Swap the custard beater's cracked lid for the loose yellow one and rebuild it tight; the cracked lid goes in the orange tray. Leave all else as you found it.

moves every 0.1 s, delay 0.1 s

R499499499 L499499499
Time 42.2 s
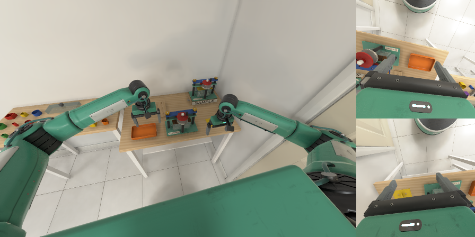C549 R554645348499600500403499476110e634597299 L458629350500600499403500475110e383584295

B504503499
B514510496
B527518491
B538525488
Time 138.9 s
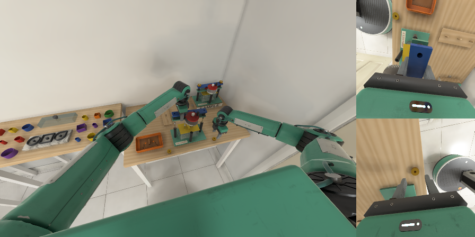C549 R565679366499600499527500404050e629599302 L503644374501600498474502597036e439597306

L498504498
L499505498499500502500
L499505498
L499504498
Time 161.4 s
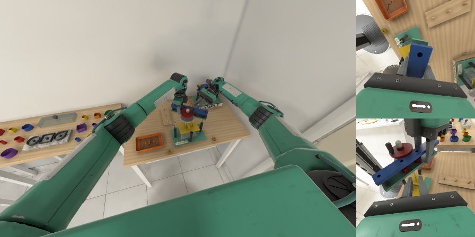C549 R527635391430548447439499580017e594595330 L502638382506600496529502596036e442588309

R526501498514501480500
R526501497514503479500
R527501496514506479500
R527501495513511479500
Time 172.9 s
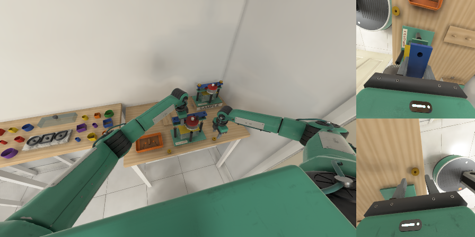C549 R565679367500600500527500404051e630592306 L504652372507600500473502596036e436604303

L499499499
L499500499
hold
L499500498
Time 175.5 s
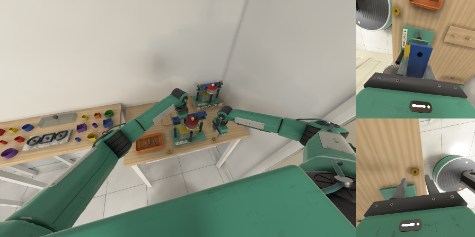C549 R565679367499600500527500404051e630592306 L504653372507600500473502596036e436604303

L499495499500501500500
L500496499
L500499498
L499501498
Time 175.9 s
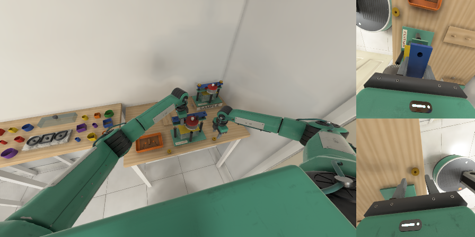C549 R565679367499600500527500404051e630592306 L504652372506600499474502596036e437603303

hold
hold
hold
L500498499
L500500499
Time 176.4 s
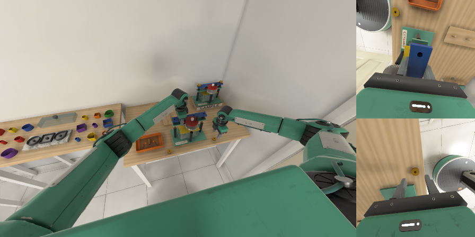C549 R565679367500600500527500404051e630592306 L504653372506600499474502596036e437604303

L500501499
L499501499
hold
hold
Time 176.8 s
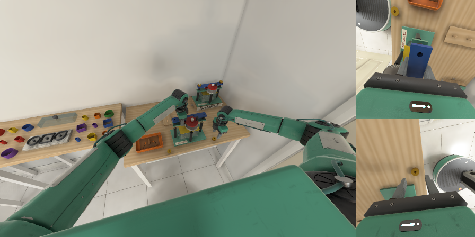C549 R565679367500600500527500404051e630592306 L504655372506600499474502596036e437604303

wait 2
L499498498
L499499498
L499500498
L500500498
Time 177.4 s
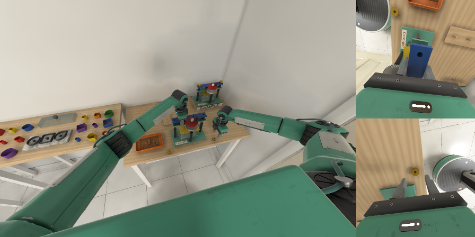C549 R565679367500600500527500404051e630592306 L504655372506600499474502596036e437604303

L500500498
hold
hold
L499497498
L500495498
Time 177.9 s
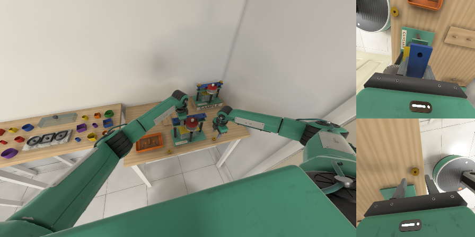C549 R565679367499600500527500404051e630592306 L504656372506600499474502596036e437604303

L500496498
L500497498
L500499498
L500501498
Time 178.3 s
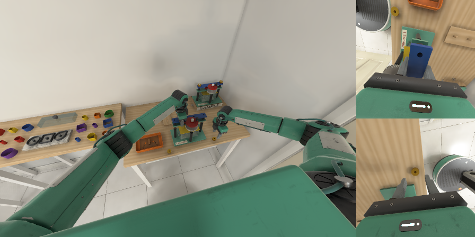C549 R565679367500600500527500404051e630592306 L504655372506600499474502596036e437604303

hold
hold
hold
L499499498
L499501499
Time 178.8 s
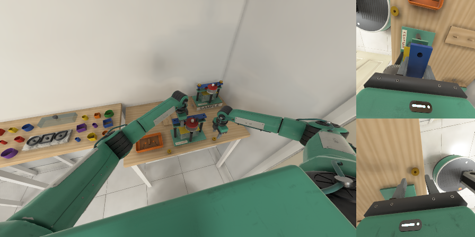C549 R565679367500600500527500404051e630592306 L504656372506600499474502596036e437605303

L499503499
L500503498
hold
hold
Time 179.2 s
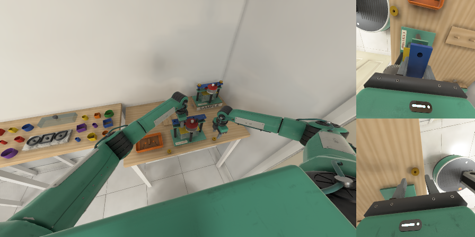C549 R565679367500600500527500404051e630592306 L504659372506600499474502596036e437605302

hold
L499499499
L499501499
L500502498
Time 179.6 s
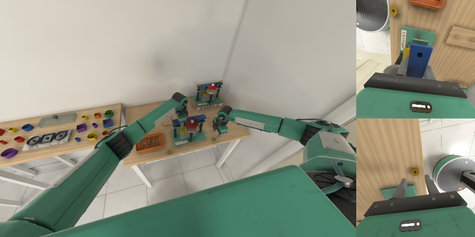C549 R565679367500600500527500404051e630592306 L504659372506600499474502596036e437606302

L500501498
hold
hold
hold
L499500498
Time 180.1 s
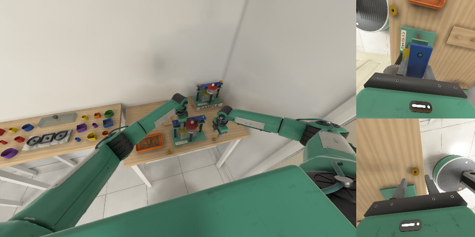C549 R565679367500600500527500404051e630592306 L504661372506600499474502596036e438606302

L499502498
L499503498
L500502499
L500501499
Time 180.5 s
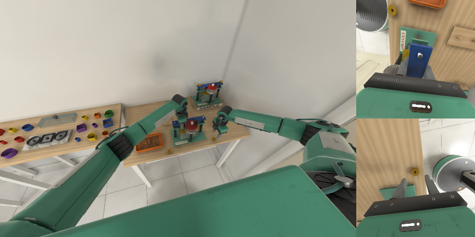C549 R565679367500600500527500404051e630592306 L504662372506600499474502596036e438607302

hold
hold
hold
L499499498
L499501498
